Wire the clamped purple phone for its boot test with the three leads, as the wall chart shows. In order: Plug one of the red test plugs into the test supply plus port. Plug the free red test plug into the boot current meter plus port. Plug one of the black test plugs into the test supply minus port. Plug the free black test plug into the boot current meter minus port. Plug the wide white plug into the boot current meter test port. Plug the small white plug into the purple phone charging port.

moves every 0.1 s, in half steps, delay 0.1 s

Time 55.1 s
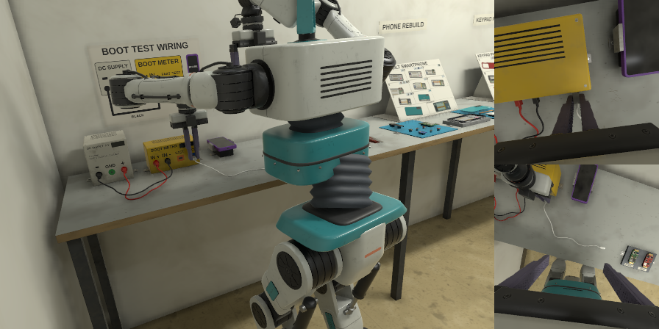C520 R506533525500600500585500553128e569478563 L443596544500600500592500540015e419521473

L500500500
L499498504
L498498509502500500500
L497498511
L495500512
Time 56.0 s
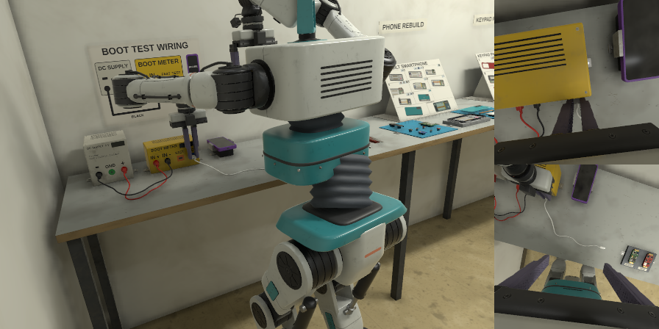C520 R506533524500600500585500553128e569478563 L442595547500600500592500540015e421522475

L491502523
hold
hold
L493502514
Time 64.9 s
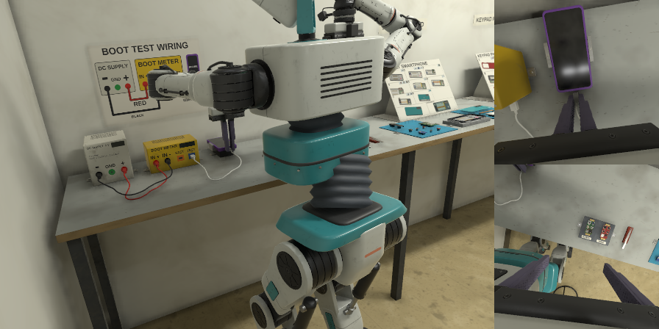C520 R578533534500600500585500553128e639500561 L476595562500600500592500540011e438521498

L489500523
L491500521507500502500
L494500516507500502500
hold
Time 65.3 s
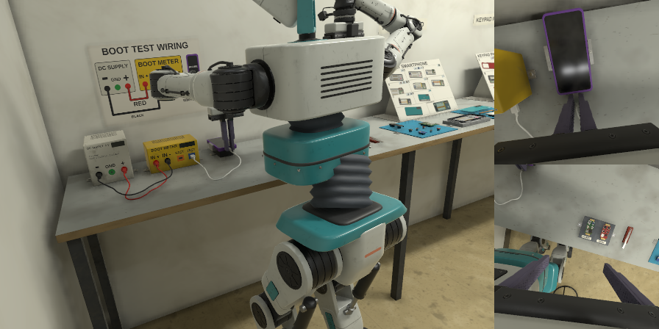C520 R578533534500600500585500553128e639500561 L475595563500600500592500540011e438522498

hold
L498500507504500501500
L500500500
L501500498502500500500
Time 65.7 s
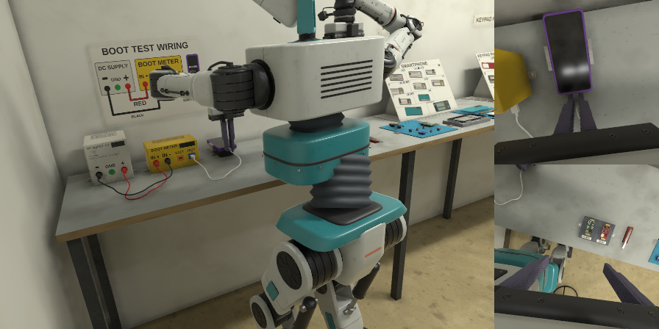C520 R578533534500600500585500553128e639500561 L475595563500600500592500540011e438522498

hold
hold
L502498500500500500511
L500498500
hold
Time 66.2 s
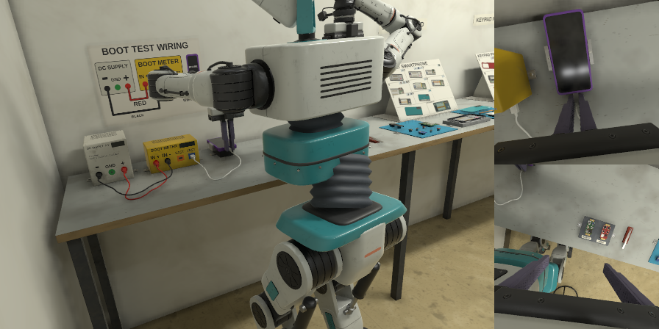C520 R578533534500600500585500553128e639500561 L475595563500600501592500540011e438522498

hold
hold
hold
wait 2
L501482498
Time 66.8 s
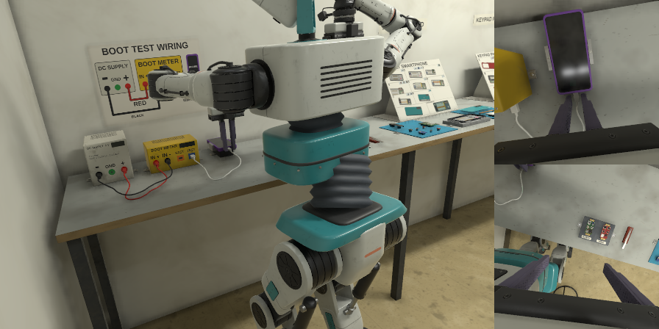C520 R578533534500600500585500553128e639500561 L475595563500600501592500540022e437522498

L501464489e494472493
L497458462e475468473
L483464434
L453472419
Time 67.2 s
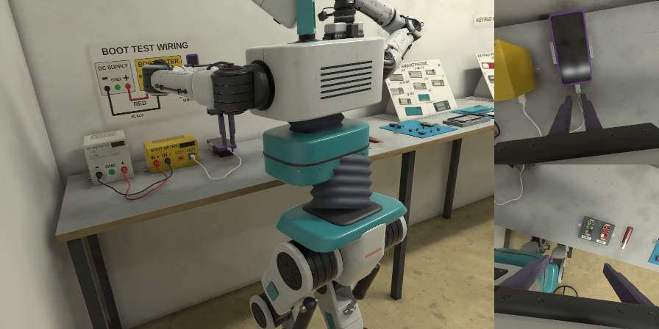C520 R578533534500600500585500553128e639500561 L474587555500600502592500540022e432516492

R500500500 L425480414498500499500
L410486413
L408488412e447492394
L408486412
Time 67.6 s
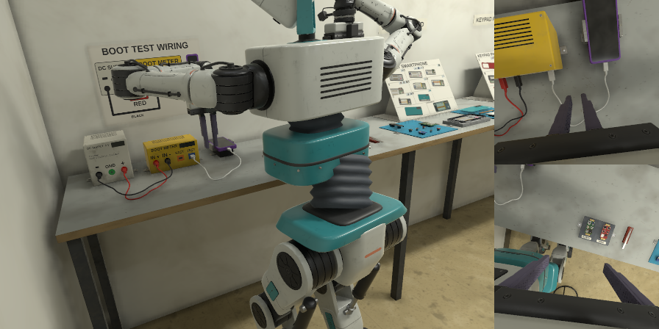C520 R578533534500600500585500553128e639500561 L456583536500600502592499540022e418515470

L408486414
L406486414
L406486414496500501500
L408486414
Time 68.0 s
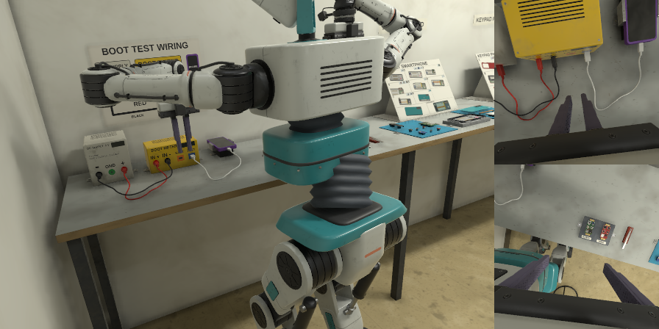C520 R578533534500600500585500553128e639500561 L435580517500600501592499540022e412516445

L408486414
L408488414
L409488418
L415488422
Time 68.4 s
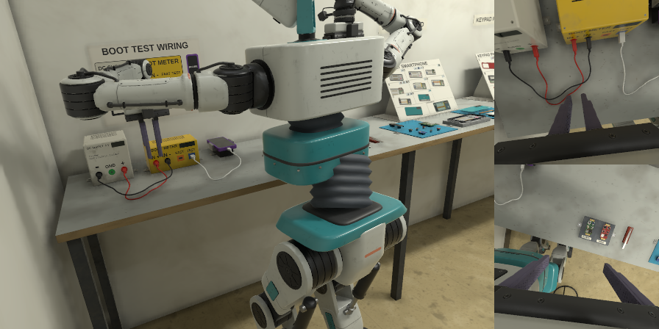C520 R578533534500600500585500553128e639500561 L415577498501600501592499540022e414518423

L424488428
L440490443
L459494461
L479498481
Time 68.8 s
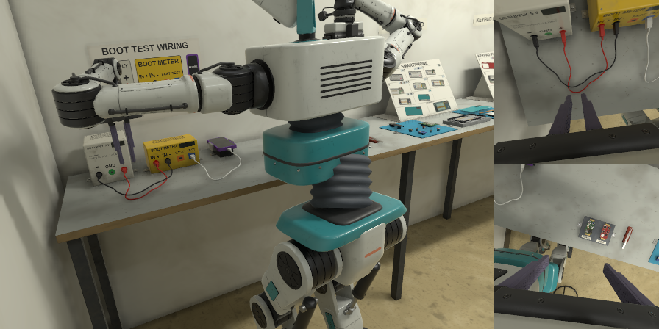C520 R578533534500600500585500553128e639500561 L402575485501600501592499540022e417520412

hold
L500500502498500500500
hold
L500500500
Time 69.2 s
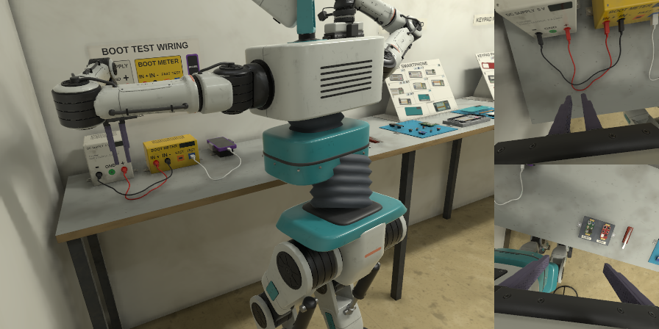C520 R578533534500600500585500553128e639500561 L401575485500600500592500540022e417520413

hold
hold
hold
hold
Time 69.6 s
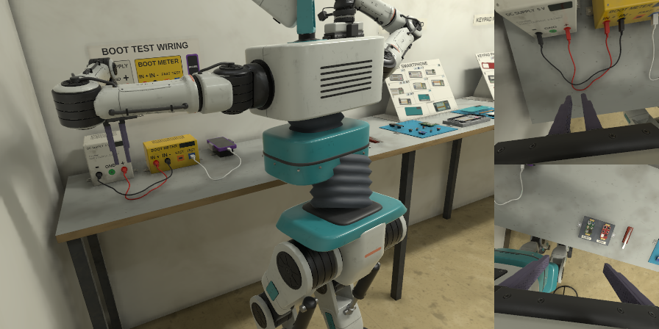C520 R578533534500600500585500553128e639500561 L401575485500600500592500540022e417520413

hold
hold
hold
hold
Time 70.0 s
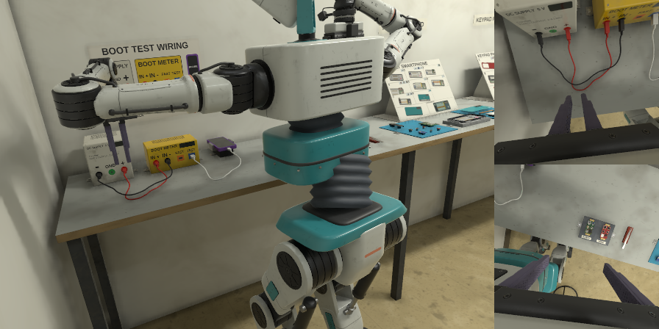C520 R578533534500600500585500553128e639500561 L401575485500600500592500540022e417520413

done
